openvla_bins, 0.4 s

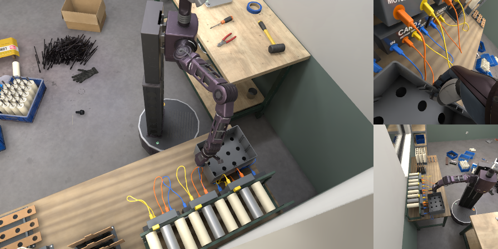R 97 213 1456, 29 33 90, -87 48 10, 1, tips 10 33 104, 17 45 104, 3 48 105, -11 47 103, -24 44 92. Base. Camera 2232, 8 -48 -87

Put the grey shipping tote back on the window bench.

130 132 126 128 139 148 0 128 128 128 128 128 128 128 129 129 128 129 128 127 127 128 128 128 128
